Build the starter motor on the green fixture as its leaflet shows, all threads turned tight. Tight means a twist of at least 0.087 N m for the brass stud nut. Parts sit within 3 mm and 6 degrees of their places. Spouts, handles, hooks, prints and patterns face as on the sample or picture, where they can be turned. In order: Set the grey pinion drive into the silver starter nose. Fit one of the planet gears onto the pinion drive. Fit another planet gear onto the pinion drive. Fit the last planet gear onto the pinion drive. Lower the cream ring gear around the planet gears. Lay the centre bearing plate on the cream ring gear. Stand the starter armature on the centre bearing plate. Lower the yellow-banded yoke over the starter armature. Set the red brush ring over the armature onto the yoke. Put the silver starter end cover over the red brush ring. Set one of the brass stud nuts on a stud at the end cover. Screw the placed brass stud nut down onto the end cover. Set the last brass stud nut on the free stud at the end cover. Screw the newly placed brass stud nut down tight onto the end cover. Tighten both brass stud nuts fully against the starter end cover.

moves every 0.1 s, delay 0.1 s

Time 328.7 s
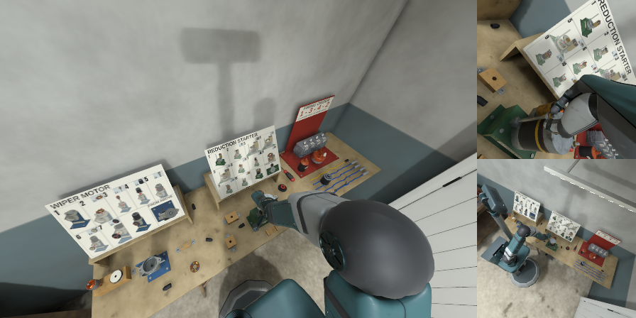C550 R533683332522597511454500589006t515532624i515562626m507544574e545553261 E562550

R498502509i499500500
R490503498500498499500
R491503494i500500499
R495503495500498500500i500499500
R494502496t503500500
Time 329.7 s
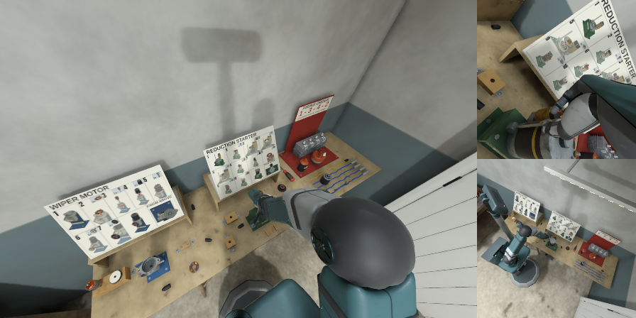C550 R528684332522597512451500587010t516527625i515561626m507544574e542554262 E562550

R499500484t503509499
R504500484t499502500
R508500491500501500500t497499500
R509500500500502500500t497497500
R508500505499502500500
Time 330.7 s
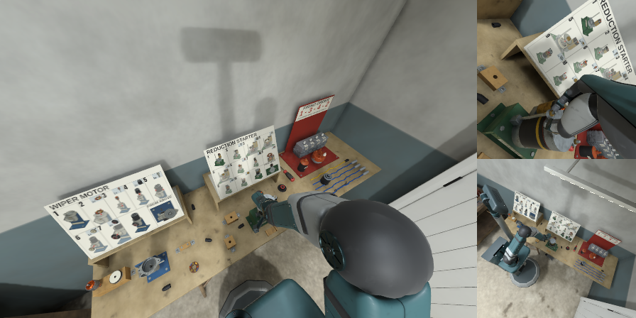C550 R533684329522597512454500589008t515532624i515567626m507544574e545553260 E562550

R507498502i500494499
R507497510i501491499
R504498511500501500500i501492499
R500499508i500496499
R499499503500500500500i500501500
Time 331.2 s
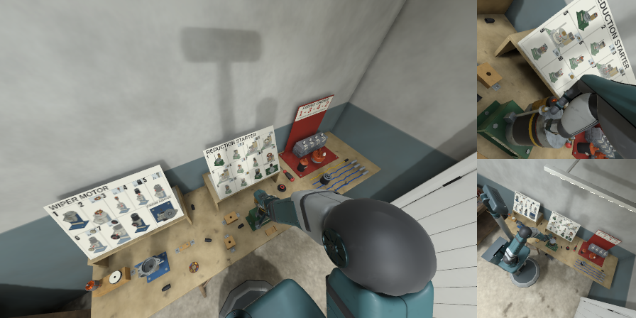C550 R535683332522597511455500589004t515532624i516559625m507544574e545553261 E562550

Ri500503500
R500500500
hold
hold
hold
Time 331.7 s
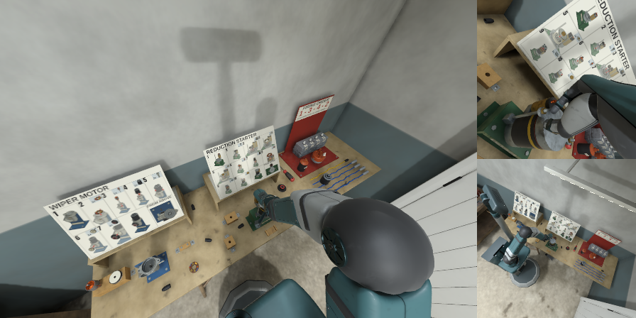C550 R535683332522597511455500589006t515532624i516561625m507544574e546553261 E562550

R499500499
R498501499500499500500
R497501504
R497500509
R495501506500499500500
R493503499
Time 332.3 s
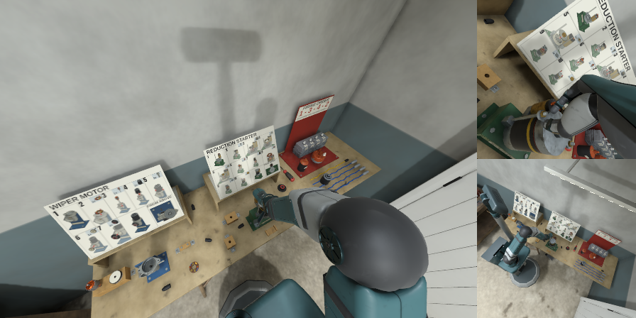C550 R533683334522597511454500589006t515531625i516561625m507544574e545554262 E562550

R493503495500498500500
R494503494t501501500
R494502496500499500500t503501500
R493501498500499500500
R492501501500499500500t504503500
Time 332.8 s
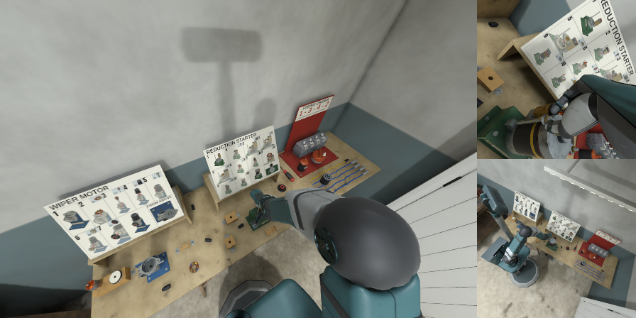C550 R530684333522597512452500588008t512530625i516561625m507544574e543554262 E562550

R493500502500499500500t505504499
R494500497500499500500t506507499
R495500489t505509498
R500500484t503508498
R505500484t499502500
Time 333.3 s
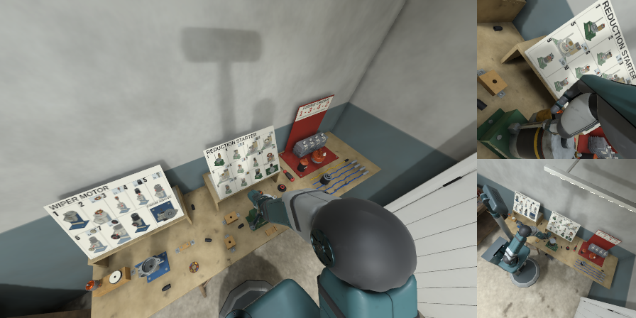C550 R528684330522597512450500587004t518534624i516561625m507544574e542553260 E562550

R508500491500501500500t498498501
R509500500500502500500
R508500505500502500500t498498500
R508500507500502500500t499499500i499501501
R511500506500502500500
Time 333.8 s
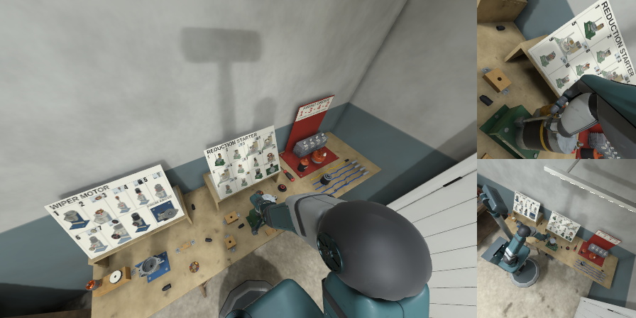C550 R531684328522597512452500588004t515532624i517560625m507544574e544553260 E562550

R513500505
R515500503501502500500i497504501
R516500503
R517499510500503500500i496503501
R518497518i495502500
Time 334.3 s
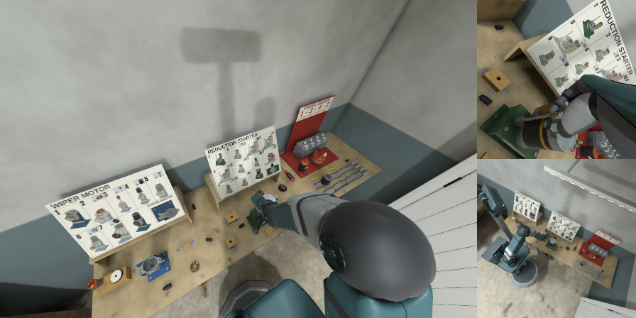C550 R533683327522597511453500588006t515532624i519562626m507544574e546552261 E562550

R515497524
R513497527502501500500i494505501
R506503513501500500500i498501500
R494503500501498500500i500499500
R490503493i500498499
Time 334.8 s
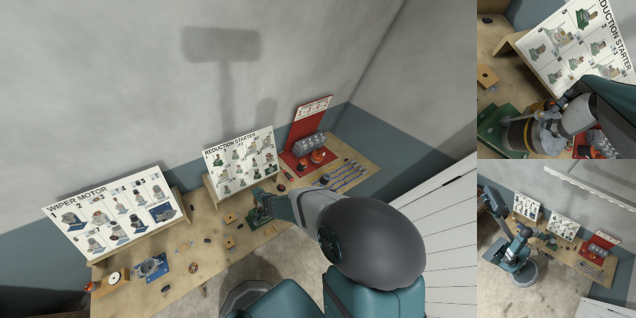C550 R532683334522597511454500589006t514532624i515563626m507544574e543554262 E562550

R493504494500498500500
R495502497
R493501498500498500500t504501500
R492501500t505502500
R493501502t506504499
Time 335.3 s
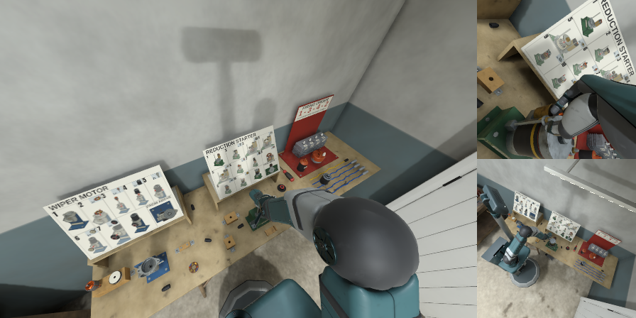C550 R529684333522597512451500587010t511528625i515561625m507544574e543554262 E562550

R494501497500499500500t506507499
R496500489t505509498
R499500484t503509498
R504500484t499502500
R508500491500501500500t497498501
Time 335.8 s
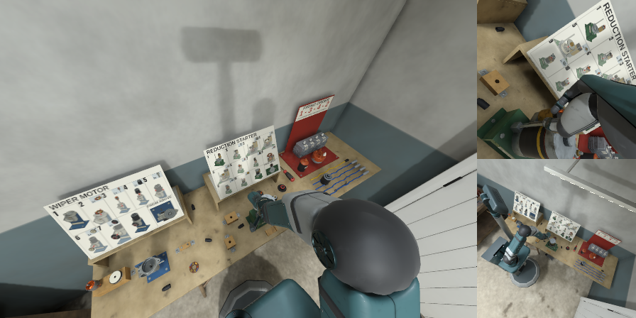C550 R529684328522597512450500587003t518535624i515561625m507544574e543553260 E562550

R509499500500502500500
R508500505500502500500
R509500507500502500500
R511500506500502500500
R514499505501503500500
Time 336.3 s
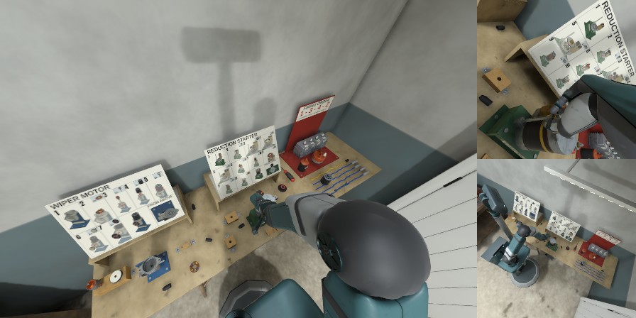C550 R531684328522597511452501588004t515533625i517559625m507544574e545553261 E562550

R515499503i498503501
R517499503i497503501
R518498510500503500500
R518497517i496501500
R517497520i495501500
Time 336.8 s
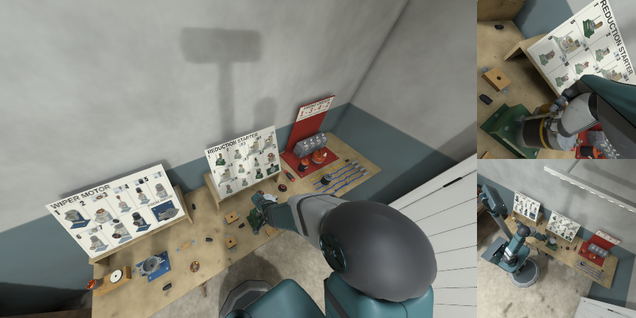C550 R533683328522597510454501589005t515533625i519561626m507544574e546553261 E562550

R517496518i494503500
R510500507
R500499500i500499500
R497500499
R500500500500499500500
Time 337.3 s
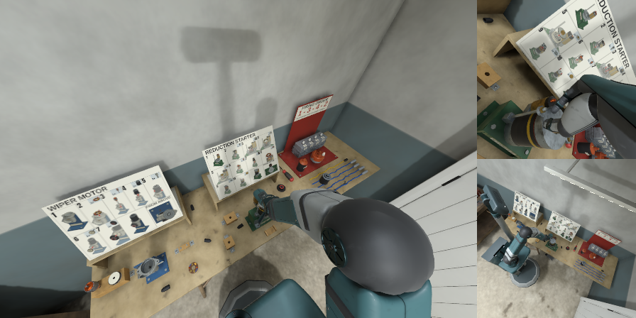C550 R535683332522597511455500589006t515532625i515562626m507544574e546553261 E562550

hold
hold
R500500499500500500500
hold
R502501500
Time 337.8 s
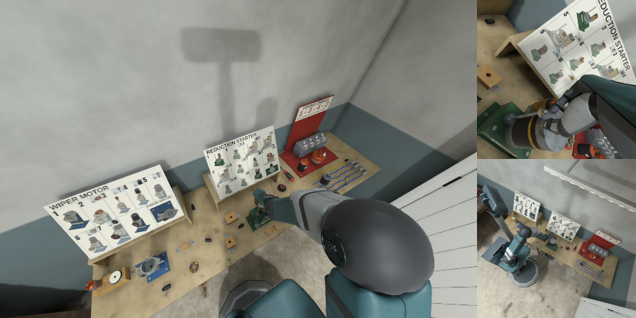C550 R535683332522597511455500589005t515532625i515562626m507544574e546553261 E562550

hold
hold
hold
R501494500
R501488500
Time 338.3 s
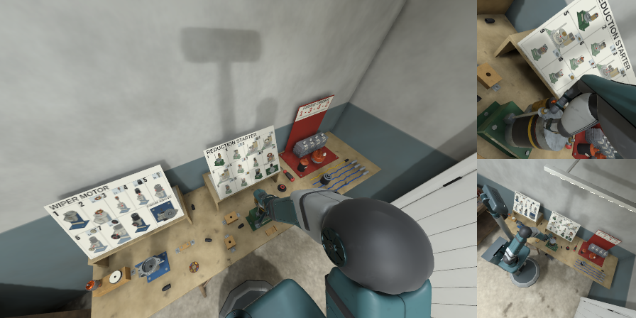C550 R535683332522597511455500589005t515532625i515562626m507544574e546553261 E562550

R500484499
R500485499
R500491500
hold
hold
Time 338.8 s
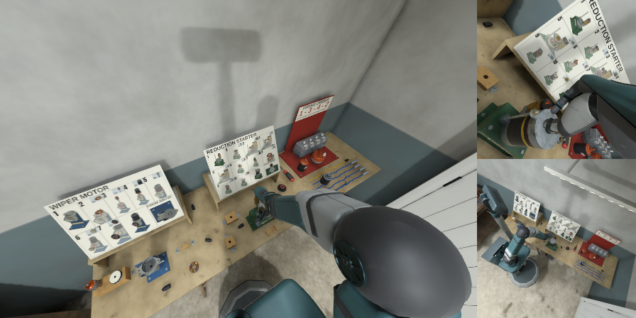C550 R535677332522597511455500589005t515532625i515562626m507544574e546550257 E562550

hold
R500499500
Rt500498500i500502500
Rt499489502i499513502
Rt500474502i499528501
Rt500466500i499536498
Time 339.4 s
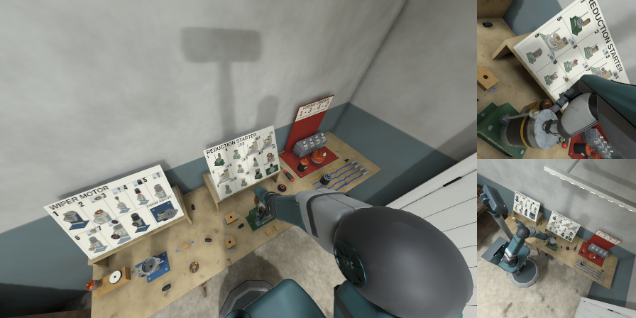C550 R535677332522597511455500589024t515521627i514575628m507544574e546549257 E562550

Rt501467496i501529496
Ri501517497
Rt500489497
hold
hold
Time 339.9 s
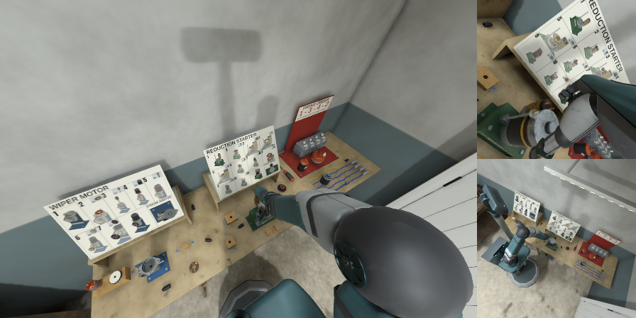C550 R535677332522597511455500589071t515488623i515604624m507544574e546549257 E562550

R494500496500499500500t500506501i500496501
R486500492500497501500t500516501i500487501
R475500487500495501500t500516498
R467500483500493501500t500513493i500492498
R459500479499491501500t500512486i500492489
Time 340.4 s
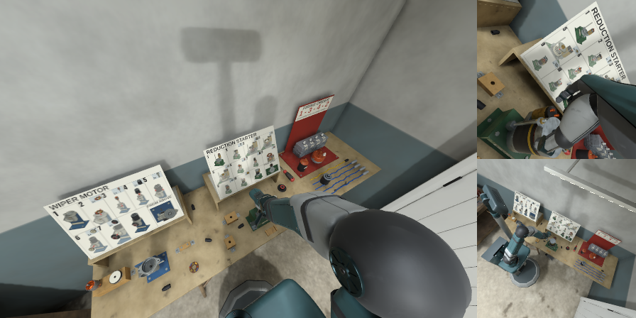C550 R526677328521597512449500586046t515505621i515590625m507544574e543549255 E562550

R454501477499490501500t501511485i501489482
R451501475499490502500t501512490i501490485
R451500475499490502500t501512495i501491492
R455500477499490501500t501510498i501490498
R460500480499491501500t501510499i501488500
